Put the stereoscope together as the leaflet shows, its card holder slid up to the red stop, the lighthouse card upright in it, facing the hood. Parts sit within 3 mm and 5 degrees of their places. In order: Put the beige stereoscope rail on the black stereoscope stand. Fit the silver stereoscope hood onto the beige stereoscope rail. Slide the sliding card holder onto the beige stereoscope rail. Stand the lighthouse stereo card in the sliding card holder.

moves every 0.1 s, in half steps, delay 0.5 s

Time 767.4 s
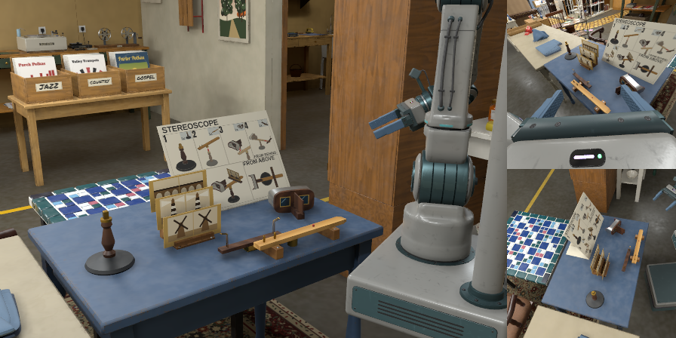C518 R575584593412546508511503599110e601497529

hold
B501500502
B503500508
B506500518
B510500528
R498500500 B513500536
B516501543
B518501550
B521501556
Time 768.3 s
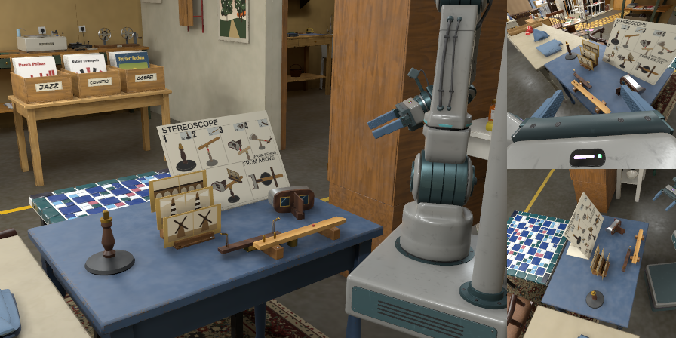C518 R572584593411546506509503600110e600497529

B523501562
R498500500 B525502568
B527502574
B528502577
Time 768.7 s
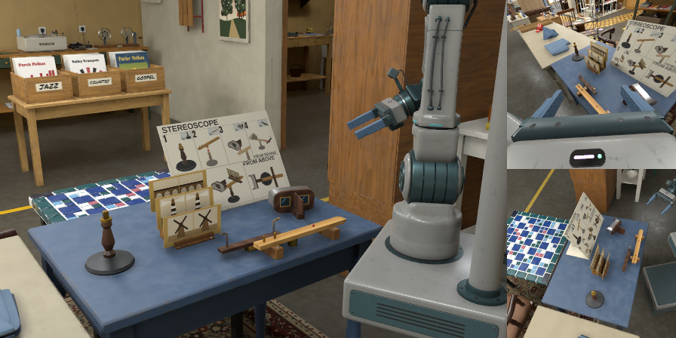C518 R556584591411546495496503600110e592497531

B529502579
B530503582
R500500498 B531503584
B531503583
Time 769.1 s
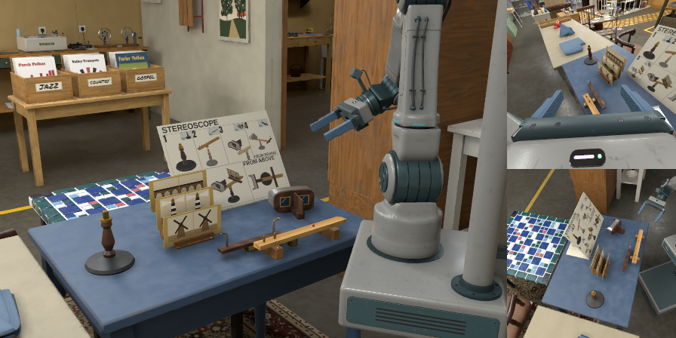C518 R529584582415546475474503596110e579497532

B531503581
B530503580
B529502578
B528502575
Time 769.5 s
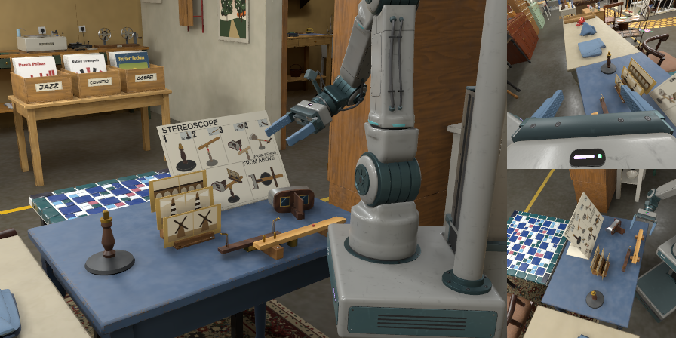C518 R505584568422546457453503588110e563497530

B527502572
B525502568
B523502561
B520502555
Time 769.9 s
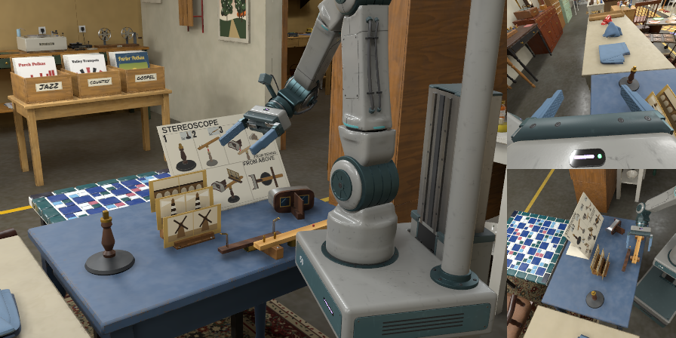C518 R483584547435546440433503575110e548497524

R500500502 B518501548
B515501540
B512501533
B509501526
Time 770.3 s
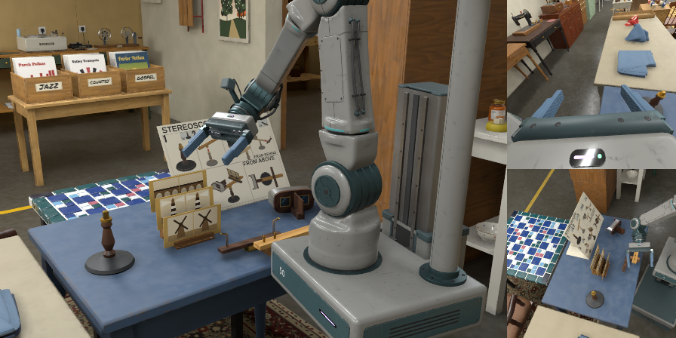C518 R468584526449546428420503559110e537497516

B506501518
R500500502 B503501509
hold
hold
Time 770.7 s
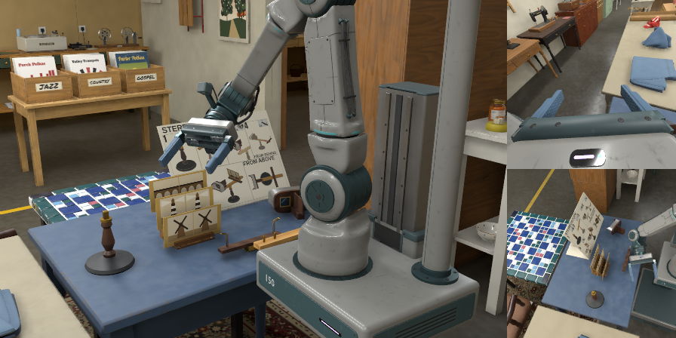C518 R461584511458546422413503549110e530497511

hold
hold
R518510512502486500460 B500500500
R538520524506470498460
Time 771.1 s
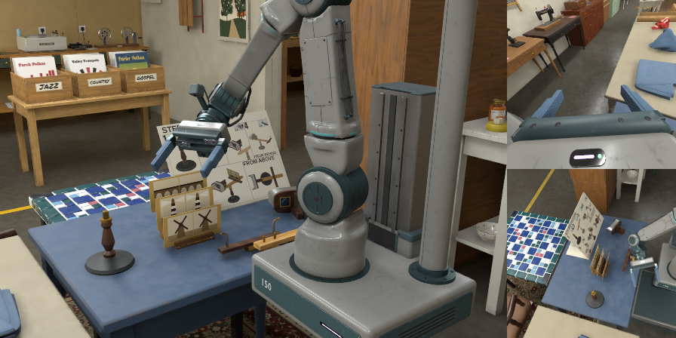C518 R460584508460546421411503546110e529497509

R554532536510456496460
R568538544512446496477
R576542552512440496500
R576544556512438496500
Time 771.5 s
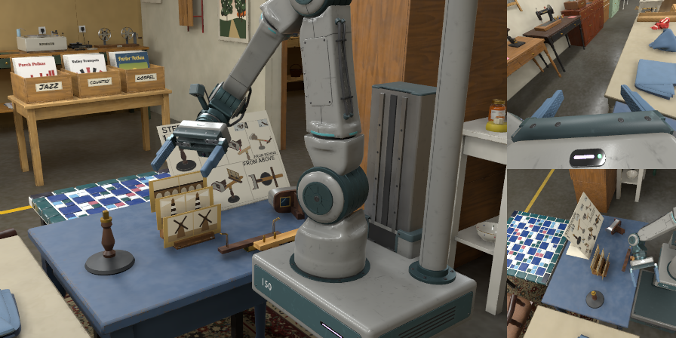C518 R462584508463547419410503543108e528497510

R576544556512438496500
R574542558512438498500
R572542560510438498500
R570542562510438498500
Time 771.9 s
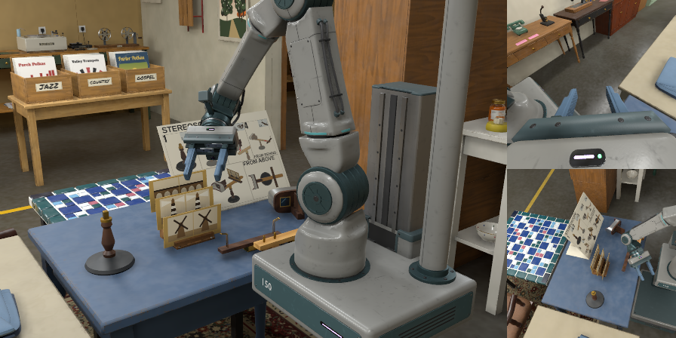C518 R475592518495554416400503508054e518500519

R568542564508436500500
R564542566506436500500
R560542568506436502500
R558542568504436504500e490508514
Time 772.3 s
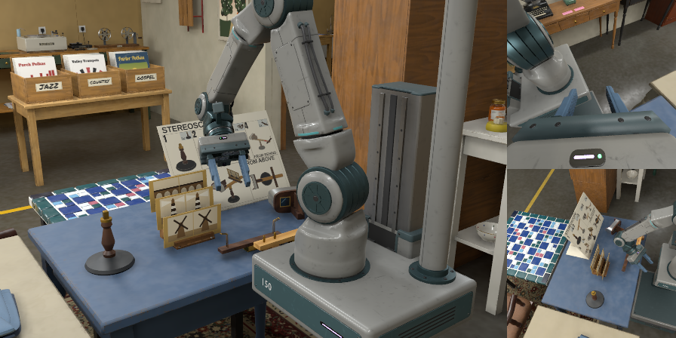C518 R493602532536560429409506459054e510503525

R556542566502438504500e494508514
R552542568500438504500
R546542568500436506500
R542542566498436508500
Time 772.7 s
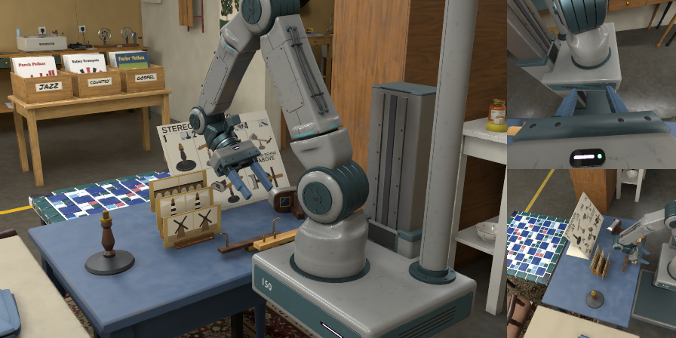C518 R504610544560563451432508427054e505506529

R540544566496438510500
R536544566496438510500
R534544564496438510500
R532546562494438510500
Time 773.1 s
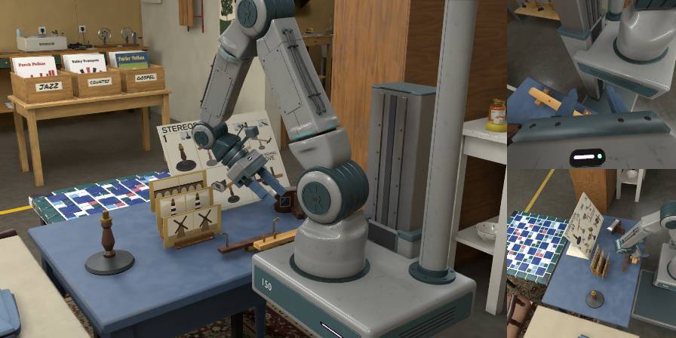C518 R517620560574566486476506403054e504508532

R530550560494438510500
R526552556494442512500e500510526
R518548540494454510500e496514530
R510542524496470506500
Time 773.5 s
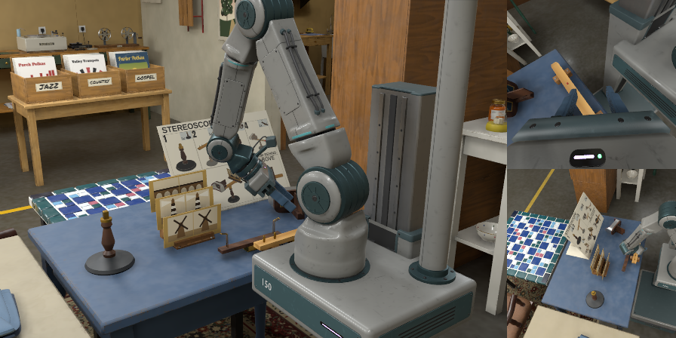C518 R525630574569571516521502402054e504509533

R504526510498484504500
hold
hold
hold
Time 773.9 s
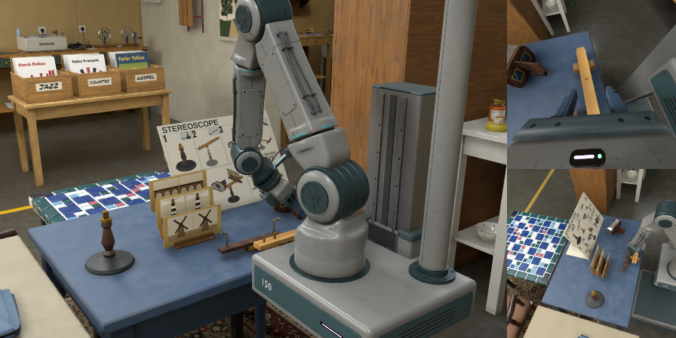C518 R529639584556576534552500415054e503511539

R502516504
R508532506
R512544508
R514546508
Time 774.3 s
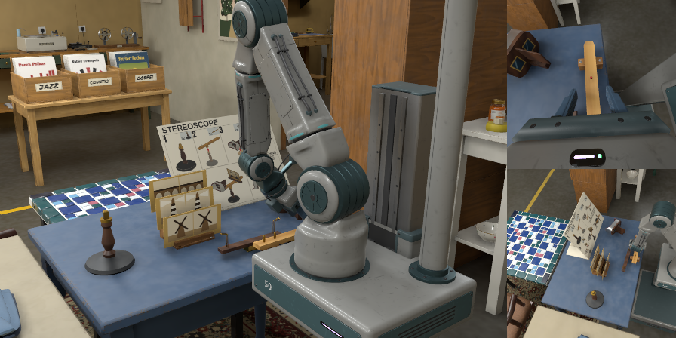C518 R530642585552577537558500419054e501512541

R514540508
R510530506
R504516502
hold
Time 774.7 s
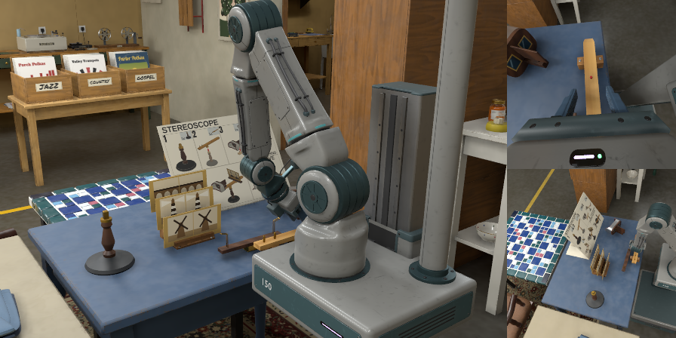C518 R531648587552577537558500419054e497517546

R500500500
R500500500500500500460
R500500500500500500460
R500500500500500500460
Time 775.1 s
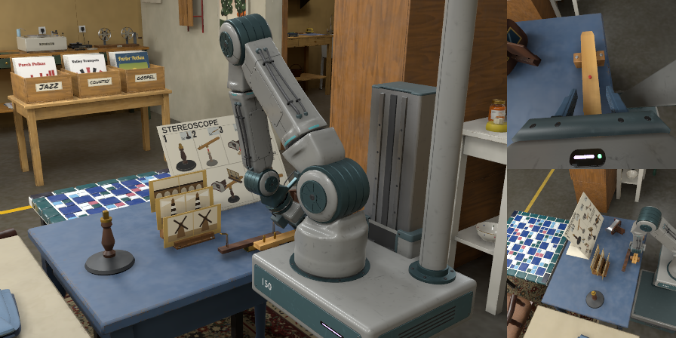C518 R533655588552577537558500419054e494524552

R500500500500500500490
R500500500500500500490
R500500500500500500490
hold
hold
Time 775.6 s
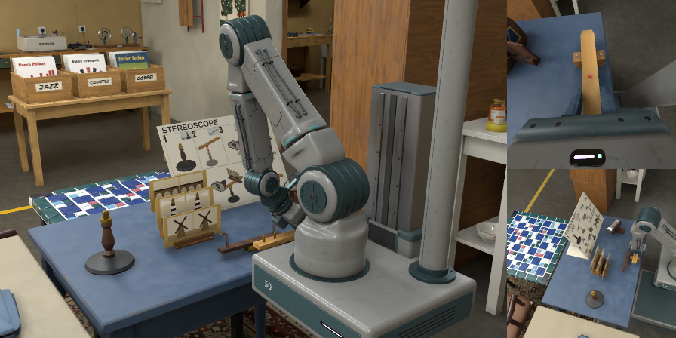C518 R533655588552577537558500419029e494524552

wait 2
R494476500500498500500
R484452498500494500500
R462434496500486498500
R440428492498478498500
R420434488498472498500
R414442486500468498500
R408448484500466498500
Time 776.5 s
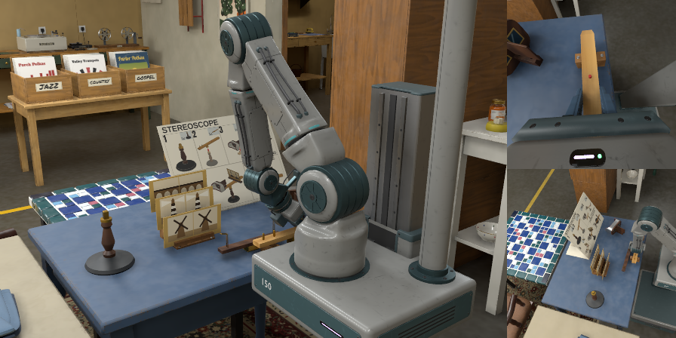C518 R532650588551577538560500420029e496519547

R404454480500466500500
R404458474502466502500
R404462472502466502500
R402464470502464502500e520488468
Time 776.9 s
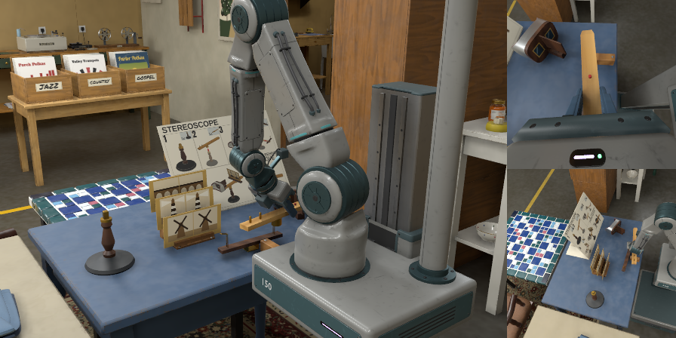C518 R514635585542576549576499436029e502508531

R400468470504464502500
R400470470504464504500
R398472468504464504500
R398474468504466502500
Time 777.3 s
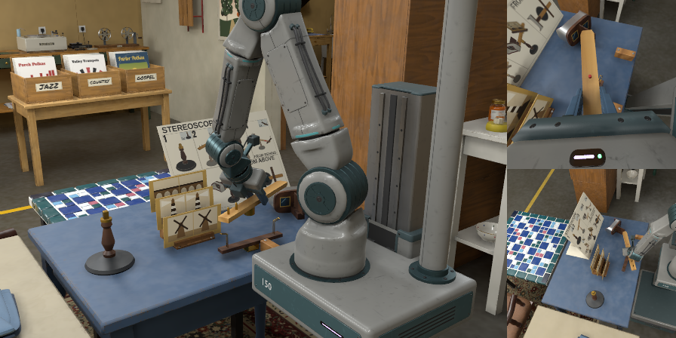C518 R496627580530576558589500454029e507503520

R396476470504466502500
R394478474504464502500
R394480478502464502500
R392484482502466500500
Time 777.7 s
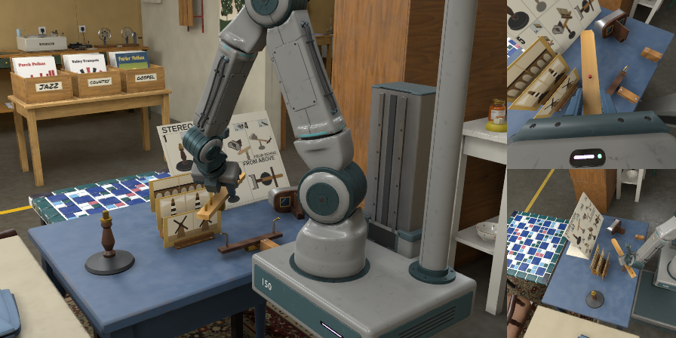C518 R474620573512575566598502479029e509502515

R392486486502466500500
R392488490500466498500
R392490494498468498500e468516518
R392496500498470498500e464520524
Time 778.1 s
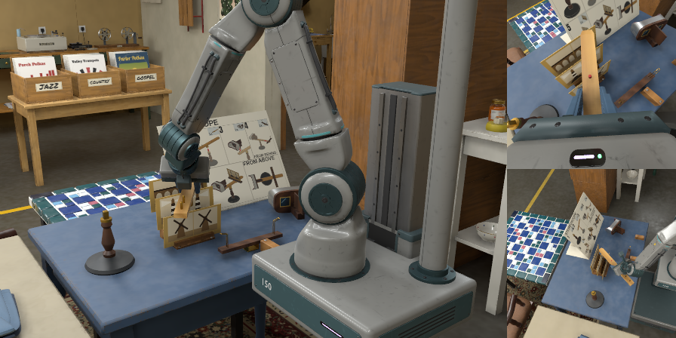C518 R449615567492573568600503508029e506502513

R392500506496470498500
R394506508496470496500
R402514510496474496500
R428524512496480498500
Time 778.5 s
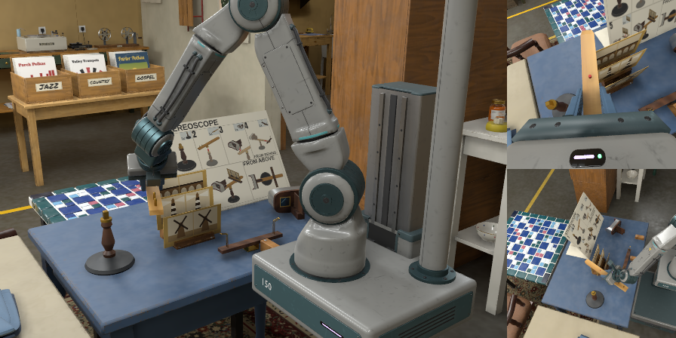C518 R429613565479573565596502529029e499505514

R456526508496488500500
R482516504498494500500
hold
hold
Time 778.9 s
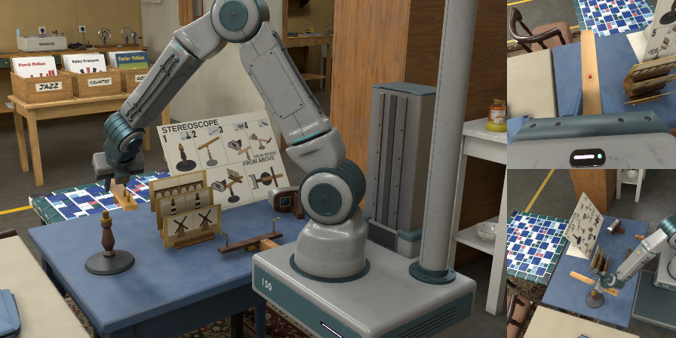C518 R406614566468576557587500548029e489512520

R502500500
hold
R500508500
R502516498
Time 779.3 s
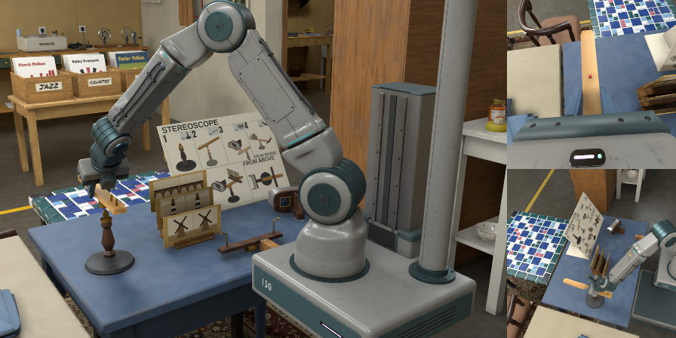C518 R400618567465577554584500554029e485515523

R502522498
R502524498
R500526500
R500524500
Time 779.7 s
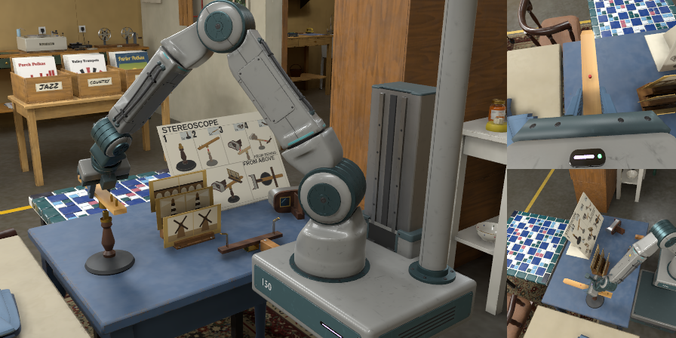C518 R400618567465577554584500554029e485515523

R500514500
hold
hold
R500502500500500500518
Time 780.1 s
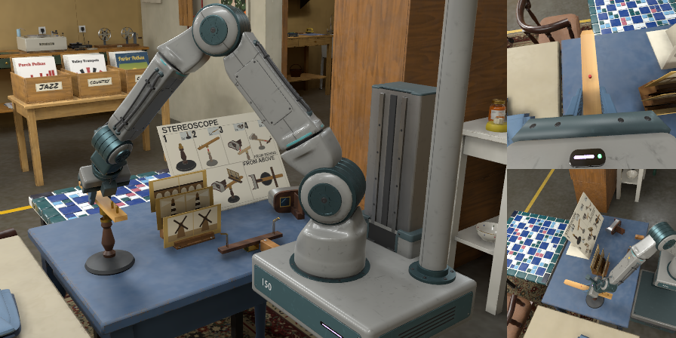C518 R400624567465577554584500553029e482517523

hold
hold
hold
hold
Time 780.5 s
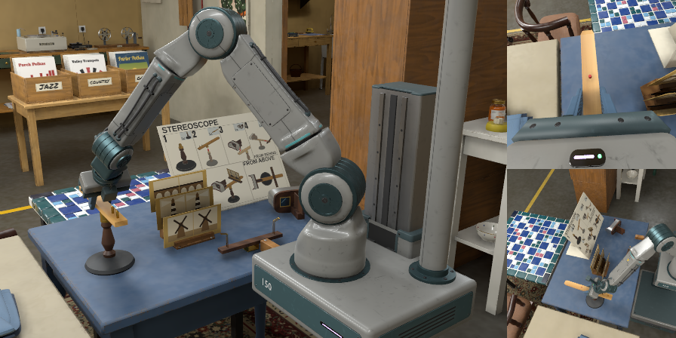C518 R400625567465577554584501554029e481518523

hold
R506476496
R516452494
R540438502
R562442516498500500500
R580462532496500498500
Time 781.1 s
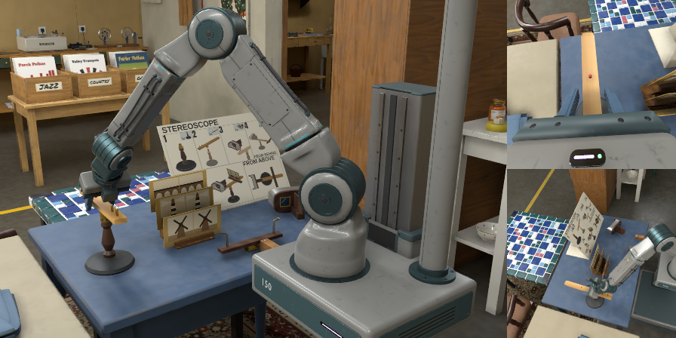C518 R400625567465577554584500554047e481518523

R590482544494500496500
R592498550494500496500
R592504552494500496500
R594508552494500496500
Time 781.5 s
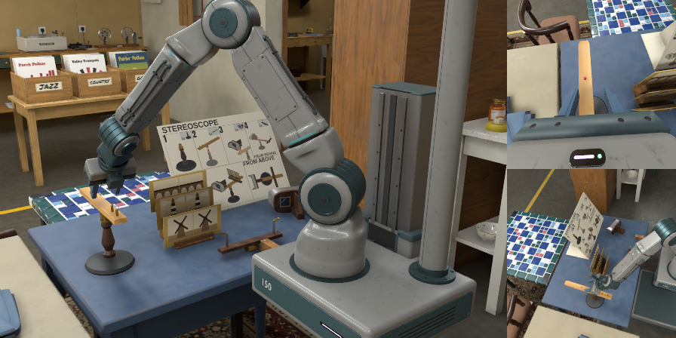C518 R410613569465577553584501554047e492510521

R592510552492502496500e546488518
R592512552492504496500
R592514552494502496500
R592514550496502496500
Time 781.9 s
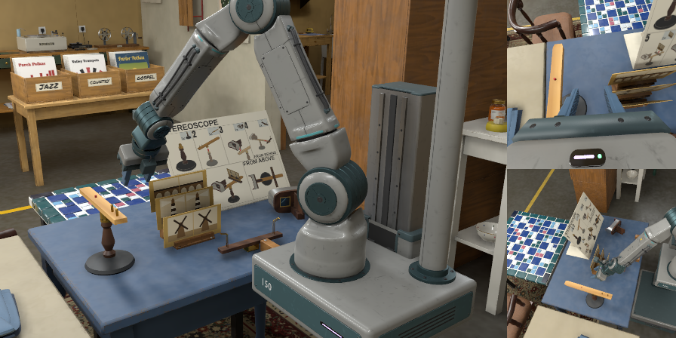C518 R427612578467580550584501554047e504505522

R592514550496504496500
R592516552494506498500
R592518552496506498486
R594518550498508498500
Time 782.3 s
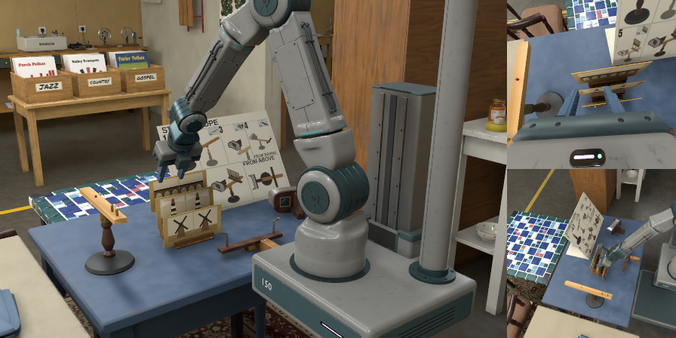C518 R447615589470583547585501553047e513503525

R592518548498508498500
R592518550500508498500
R594520552500510500500
R592520548502510500500
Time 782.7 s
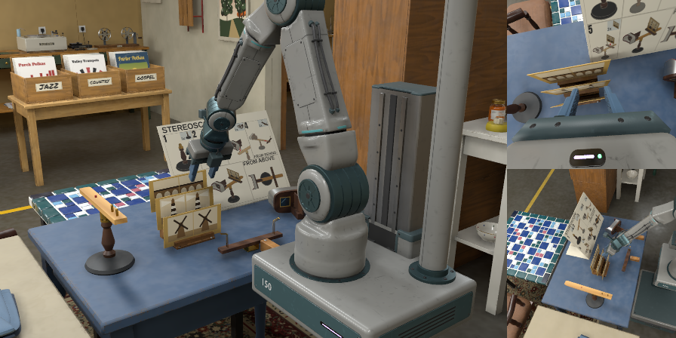C518 R467618601473585545587502550040e520502530

R594518548502510500500
R594520548504510500500
R596520550504512500500
R590522548506510500500
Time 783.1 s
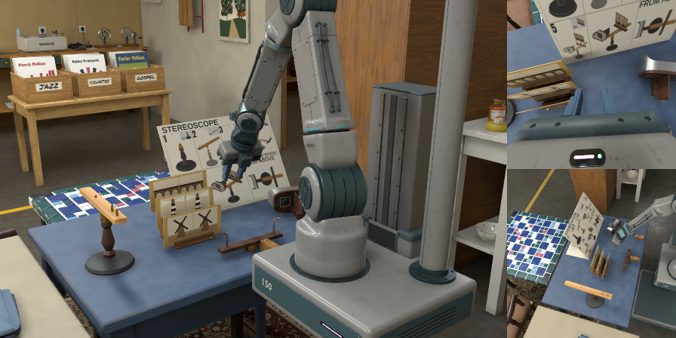C518 R489623613477585547590501543033e527504536

R594522548506512502500
R592526544506512502500e512522544
R586530542506510502500e516526546
R566532532506508500500e506526542
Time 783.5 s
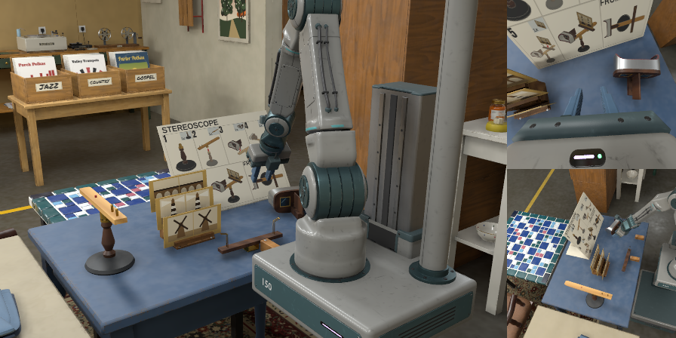C518 R507627622480584550593501537033e530506543

R542528520504506500500e498522534
R520516510
hold
hold
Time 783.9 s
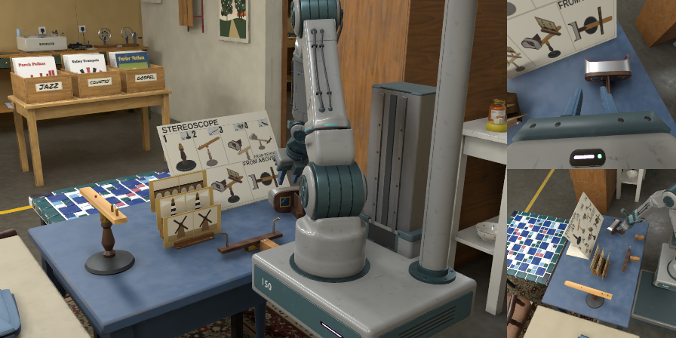C518 R526633631482582555596501529033e532511552

hold
hold
R498516504
R496532510
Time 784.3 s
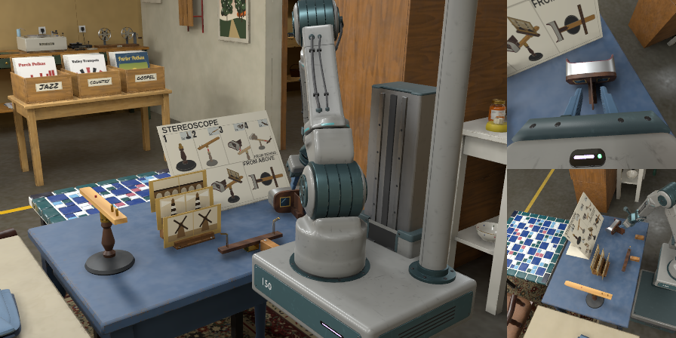C518 R532637634484581557596500527033e532514557

R494544516
R496546516
R496540512
R496530510
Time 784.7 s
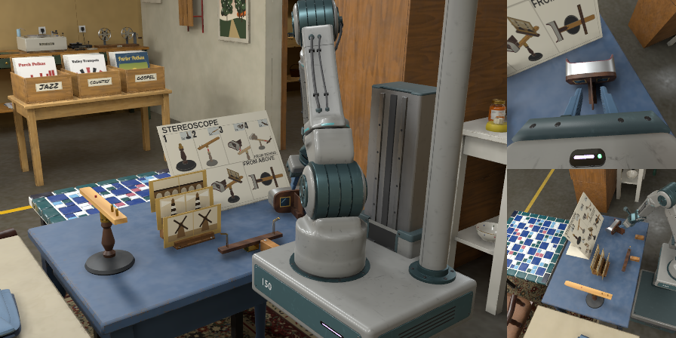C518 R532638635484581557596500527033e531515558

R498516506
hold
hold
R500500500500500500467
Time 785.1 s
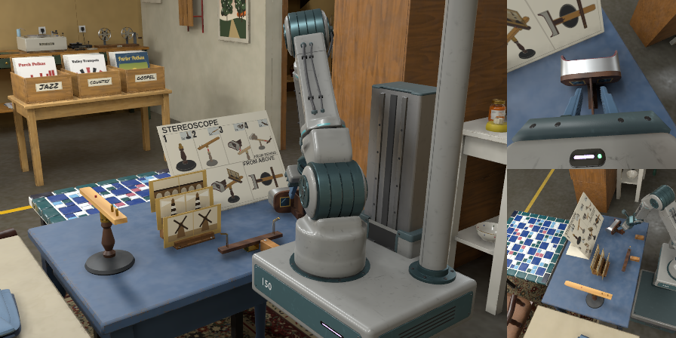C518 R531648638484581557596500527033e527522566

R500500500
hold
hold
hold
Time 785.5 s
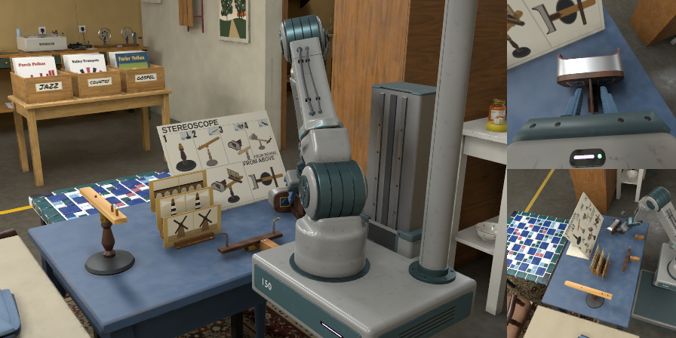C518 R530649639484581557596500527033e526524568

hold
R496474496498502500500
R490448490496508498500
R478426476490520496500
R462420462484532496500
R452422452482542494500
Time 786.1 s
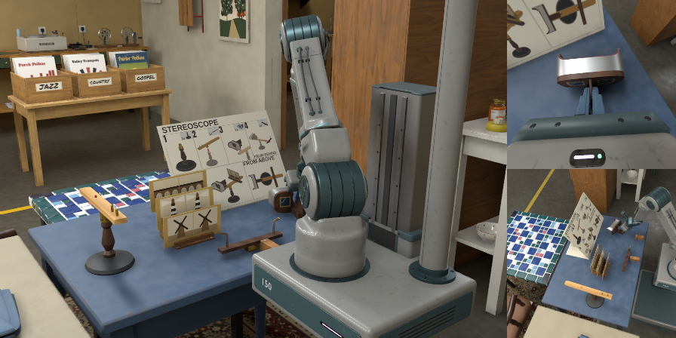C518 R530649639484581557596500527003e526524568

R446430442480548490500
R436440432480554488500
R434446428482556486500
R432452426486556484500
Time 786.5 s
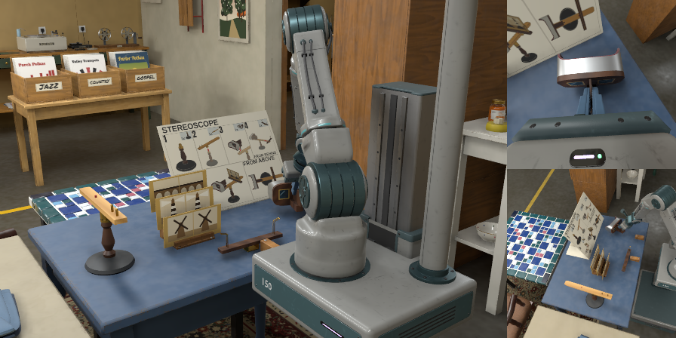C518 R526636634493585552599500513003e528513554

R432456424488558482500
R430458424492558482500
R428462422498558482500
R428466420502558482500
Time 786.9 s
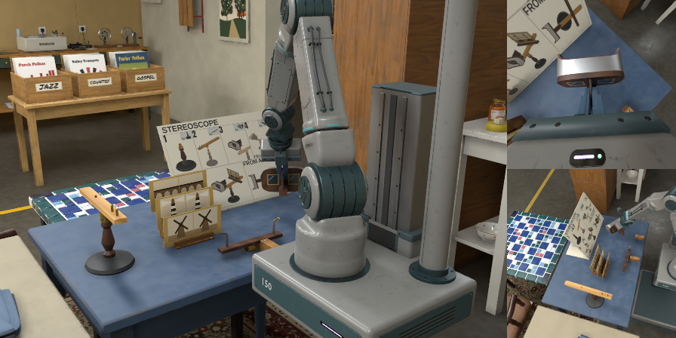C518 R515624622514591540598493481003e522506540

R426468420504558482500
R424470422506560484500
R422472422510560484500
R420476422512560484500
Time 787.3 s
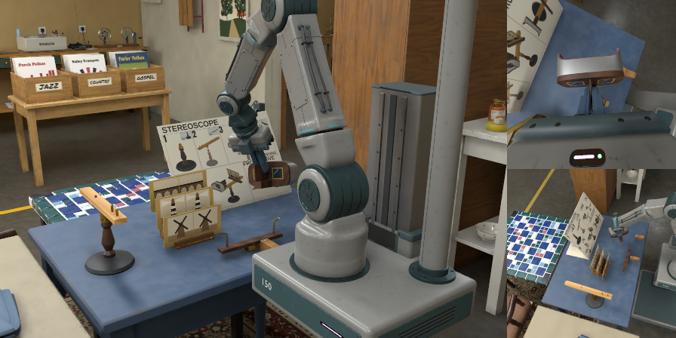C518 R499613604541589520577478440003e512506535

R418478422514558486500
R416480424514558490500
R414482426514560490500
R410486428514560492500
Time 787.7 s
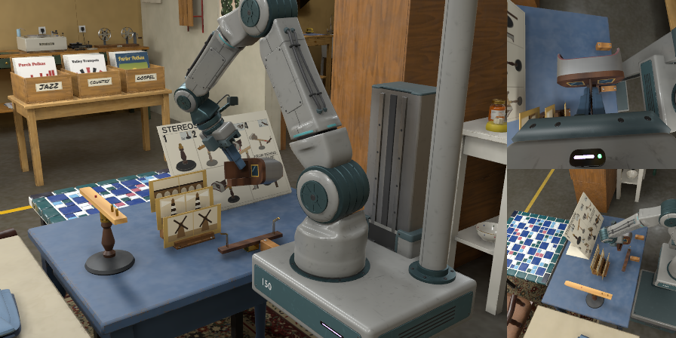C518 R485607589555583505546474415003e501509533

R408488430514560492500
R406488430514560494500
R404490434512560496500e462528498
R400494436510558496500e464530500
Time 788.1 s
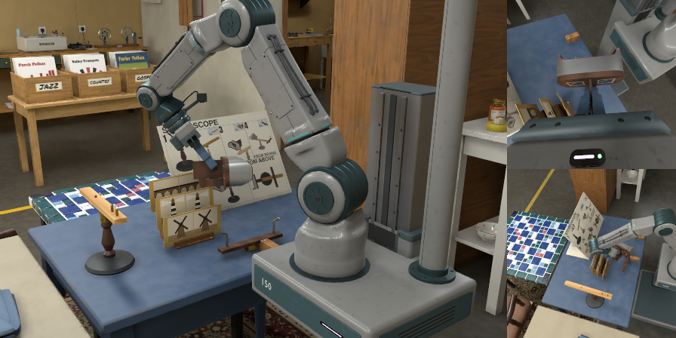C518 R466602571561578485498483401003e490514532

R400496438508558496500
R398500440506558498500
R402506444504556498500
R422514458502544498500
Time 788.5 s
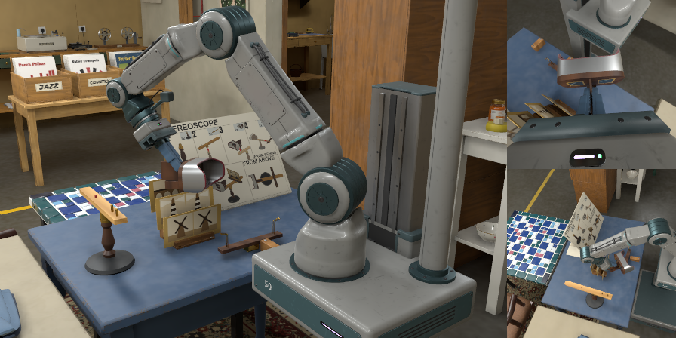C518 R449599558556577470461493408003e482520530

R444518472500530500500
R470512486500516500500
hold
hold
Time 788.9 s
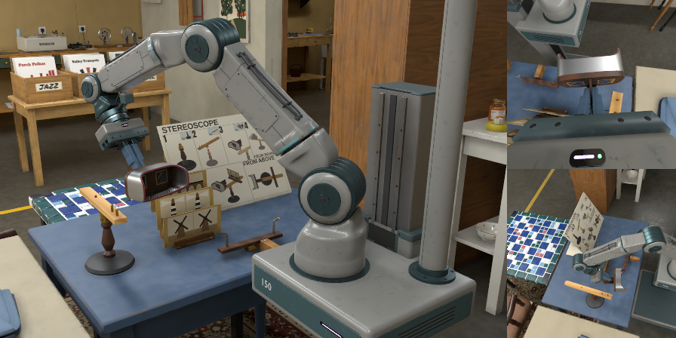C518 R428598545542578454427499432003e474526529

hold
R500508498498502502500
R498516496
R498522498
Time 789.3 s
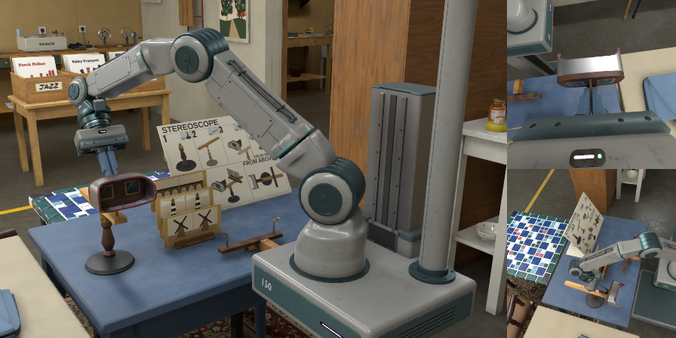C518 R418601540534578447415500447003e471529529

R500524498
R502524498
R502522498502500502500
R502516496504500504500
